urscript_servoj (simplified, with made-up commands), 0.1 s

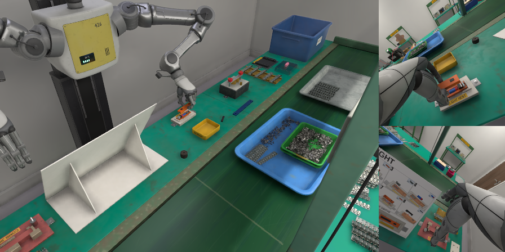R joints 9 134 -28 129 89 -21 43, 494 -501 1049, 0 0 -100, 100 0 0, 104, tips 9 -10 133, 25 112 135, 7 113 135, -11 113 131. L joints 60 70 -101 142 8 -73 112, 488 207 820, 6 -6 -100, -100 -4 -6, 8, tips 17 -33 122, 18 -68 124, 7 -48 74, -11 -45 65. Torso joints 666. Base. Camera 1193 -588 1552, -51 59 -62, 76 65 0
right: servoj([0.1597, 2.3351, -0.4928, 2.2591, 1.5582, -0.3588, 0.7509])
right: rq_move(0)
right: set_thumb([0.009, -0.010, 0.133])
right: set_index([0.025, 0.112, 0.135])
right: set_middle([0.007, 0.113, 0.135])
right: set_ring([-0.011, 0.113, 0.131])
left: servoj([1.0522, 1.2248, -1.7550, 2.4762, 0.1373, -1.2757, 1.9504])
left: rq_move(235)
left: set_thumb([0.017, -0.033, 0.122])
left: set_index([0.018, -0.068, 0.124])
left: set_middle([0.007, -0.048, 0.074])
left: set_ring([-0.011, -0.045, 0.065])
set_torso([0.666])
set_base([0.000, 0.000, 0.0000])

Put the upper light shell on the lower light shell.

right: servoj([0.1614, 2.3361, -0.4939, 2.2597, 1.5609, -0.3583, 0.7489])
left: servoj([1.0217, 1.1793, -1.7591, 2.4474, 0.1050, -1.2933, 1.9634])
left: rq_move(255)
left: set_thumb([0.016, -0.036, 0.121])
left: set_index([0.018, -0.064, 0.123])
set_base([0.000, 0.000, -0.0003])
